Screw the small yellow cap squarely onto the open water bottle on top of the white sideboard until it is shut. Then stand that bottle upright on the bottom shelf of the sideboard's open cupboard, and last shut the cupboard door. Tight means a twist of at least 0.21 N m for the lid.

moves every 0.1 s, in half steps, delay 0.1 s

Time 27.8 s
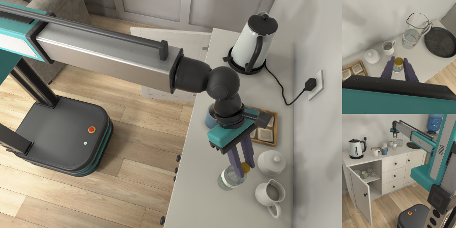C561 R554649286534581451418500443031e507594329

R499526498505534502500
R499524498505530502500
R500524500503522503500
hold
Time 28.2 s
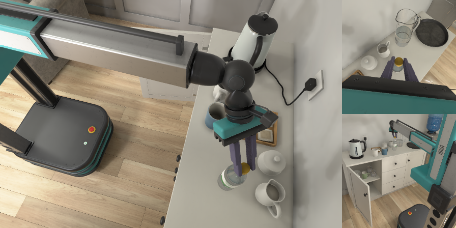C561 R553649286521581445407500464031e515594332

hold
R502522499
hold
R502516499505502502513
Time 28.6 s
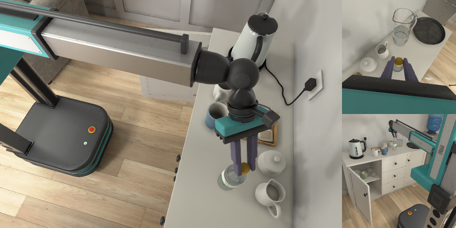C561 R553649286519581444405500468030e517594333

R502506499
R502502499503500501500
hold
R500498500502492499500
